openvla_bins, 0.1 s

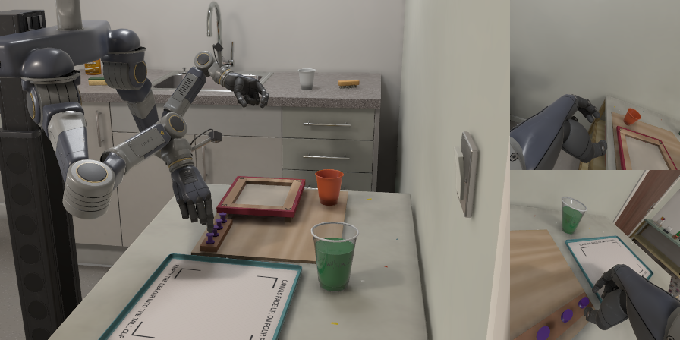R -112 124 1457, 18 91 36, 35 29 -89, 17, tips 15 24 124, 15 69 125, 6 43 75, -10 40 66, -22 39 60. L -6 -210 1962, 21 78 -59, -97 10 -22, 42, tips 15 -18 124, 24 -75 126, 6 -75 125, -10 -40 66, -21 -39 59. Base. Camera 646, -2 -95 -31

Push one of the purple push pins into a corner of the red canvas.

128 129 128 128 128 128 45 128 128 128 128 128 128 128 128 128 128 128 128 128 128 128 128 128 128 128 128 128 111 128 128 128 128 128 128 128 128 128 128 128 128 128 128 128 128 128 128
